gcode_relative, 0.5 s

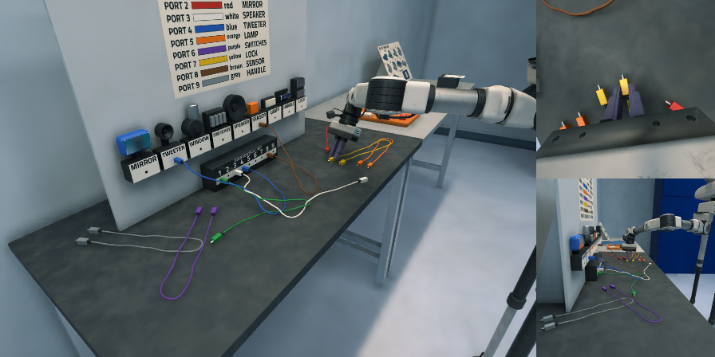R 780 -10 18, 11 46 -88, 97 -25 -1, 12. Base. Camera 285 956 497, 57 -67 -47, -77 -63 -4

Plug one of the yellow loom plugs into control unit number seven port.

G91 G1 X0.2 Y-0.1 Z43.3 A0.0 B0.0 C0.0 S0.0
